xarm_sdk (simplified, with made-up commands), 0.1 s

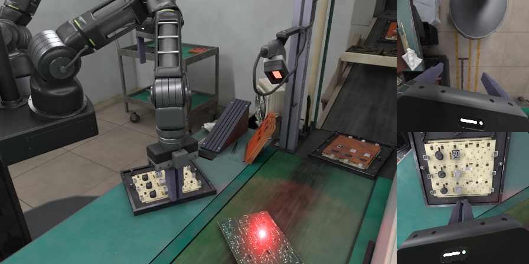R 160 -558 29, 0 0 -100, 99 -17 0, 7. L 459 -54 210, 0 0 -100, 0 100 0, 110. Camera -230 -1083 526, 60 67 -45, 74 -67 -2
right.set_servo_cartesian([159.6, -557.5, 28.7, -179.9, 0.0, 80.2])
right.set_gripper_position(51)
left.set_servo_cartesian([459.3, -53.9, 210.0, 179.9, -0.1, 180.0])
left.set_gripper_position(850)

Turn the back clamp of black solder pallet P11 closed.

right.set_servo_cartesian([159.5, -557.5, 28.7, -180.2, 0.2, 80.2])
right.set_gripper_position(167)
